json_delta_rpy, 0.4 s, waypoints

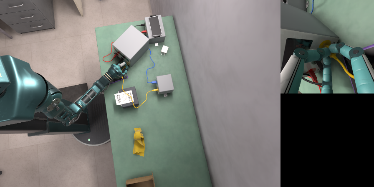R 402 250 52, 65 48 -59, -51 -30 -81, 1, tips 0 -1 146, 11 6 151, -12 7 151. Base. Camera 419 -197 1253, 4 19 -98, 98 -19 0

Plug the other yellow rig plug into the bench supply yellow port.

{"arm": {"position": {"x": 1.9, "y": 1.9, "z": 0.2}, "rotation": {"roll": -0.3, "pitch": -0.1, "yaw": -0.6}, "grip": 0.00, "thumb": {"thumb_x": 0.0, "thumb_y": -0.5, "thumb_z": -0.5}, "index": {"index_x": -7.4, "index_y": -3.0, "index_z": -3.5}, "middle": {"middle_x": 8.0, "middle_y": -4.0, "middle_z": -3.6}}, "base": {"forward": 0.1, "left": 0.0, "turn_left": 0.0}}
